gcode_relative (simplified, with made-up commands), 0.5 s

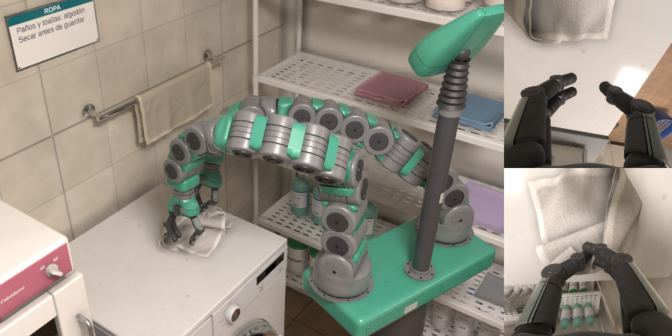R 487 419 941, 8 18 -98, 89 44 15, 0, tips 0 -2 145, 12 0 146, -12 13 147. L 354 554 964, 0 6 -100, -85 -52 -3, 33, tips 0 26 146, 12 -25 147, -12 -24 147. Camera -899 1138 2051, 71 -46 -53, -55 -84 0

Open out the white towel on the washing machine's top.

T1 G91 G1 X30.1 Y-35.0 Z10.9 A0.2 B-2.5 C-6.2 S0.0
T2 G91 G1 X39.8 Y-48.0 Z-48.9 A0.6 B0.0 C7.8 S33.2
